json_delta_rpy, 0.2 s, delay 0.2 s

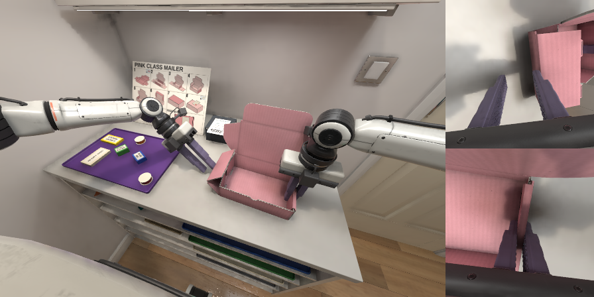R 437 -107 26, 0 0 -100, -7 -100 0, 9. L 463 180 41, -5 -68 -73, -5 -73 69, 44. Base. Head 17 43. Camera 149 25 452, 70 22 -68, 30 -95 0

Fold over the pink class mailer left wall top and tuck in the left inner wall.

{"right": {"grip": 0.00}, "left": {"position": {"x": -0.7, "y": -18.4, "z": 12.1}}}
